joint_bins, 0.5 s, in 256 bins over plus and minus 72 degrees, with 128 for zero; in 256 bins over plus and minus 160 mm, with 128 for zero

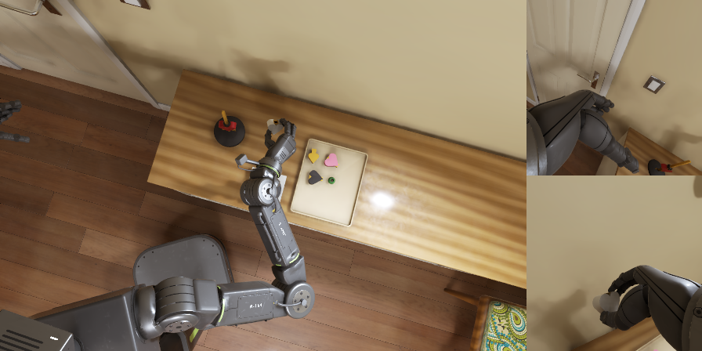R joints -33 51 45 129 15 -63 97, 426 -542 350, 75 -5 -66, 22 -93 31, 31, tips 13 18 104, 20 61 105, 5 61 105, -8 36 47, -19 35 42. L joints 77 41 -54 106 72 -64 96, 564 38 490, 2 -85 -53, -97 -15 20, 81, tips 13 10 103, 18 -89 104, 3 -89 105, -11 -90 102, -24 -88 86. Torso joints 811. Base. Camera 192 -432 1357, 12 -4 -99, -27 -96 1

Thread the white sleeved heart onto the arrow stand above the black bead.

169 111 60 120 45 120 155 50 128 128 128 128 128 128 128 128 128 128 128 128 128 128 128 128 128 128 128 128 128 128 255 128 128 128 128 128 128 128 128 128 128 128 128 128 128 128 128 128 128 128
